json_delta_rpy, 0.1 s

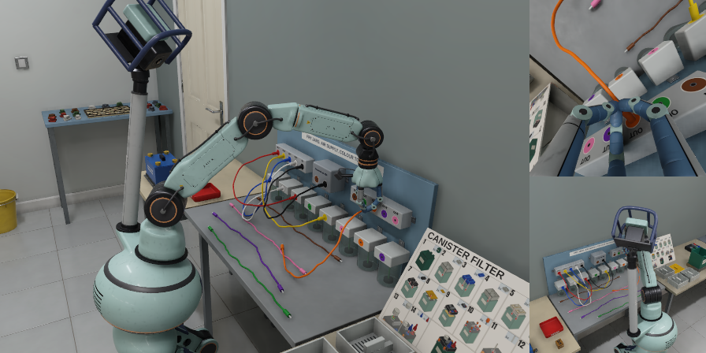R 541 -262 235, 6 0 -100, 94 35 6, 0, tips 0 -5 145, 9 4 144, -6 1 141. Base. Camera -397 -1257 871, 46 81 -37, 87 -49 0

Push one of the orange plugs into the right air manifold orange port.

{"arm": {"position": {"x": -4.8, "y": 0.4, "z": 3.0}, "rotation": {"roll": 0.0, "pitch": -0.2, "yaw": -0.4}, "grip": 0.26, "thumb": {"thumb_x": 0.0, "thumb_y": -6.6, "thumb_z": 0.1}, "index": {"index_x": 5.5, "index_y": 3.8, "index_z": 0.3}, "middle": {"middle_x": -5.7, "middle_y": 3.9, "middle_z": 0.7}}}
